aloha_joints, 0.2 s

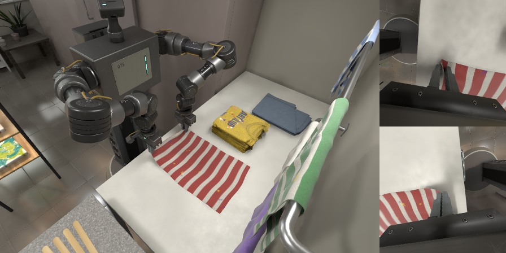R joints 107 21 -113 134 -67 0 111, 379 -159 893, 0 0 -100, -100 3 0, 2. L joints 99 9 -115 125 -66 -6 111, 378 92 833, 1 0 -100, 100 -3 1, 13. Torso joints 688. Base. Camera 852 -518 1649, -41 56 -72, 78 62 4
[1.722, 0.159, -2.006, 2.176, -1.149, -0.108, 1.931, 0.11, 1.874, 0.371, -1.977, 2.338, -1.167, 0.007, 1.940, 0.02, 0.688, 0.000, 0.000, 0.000]

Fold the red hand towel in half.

[1.717, 0.162, -2.008, 2.163, -1.147, -0.107, 1.917, 0.06, 1.874, 0.371, -1.977, 2.336, -1.167, 0.008, 1.939, 0.00, 0.688, 0.000, 0.000, 0.000]
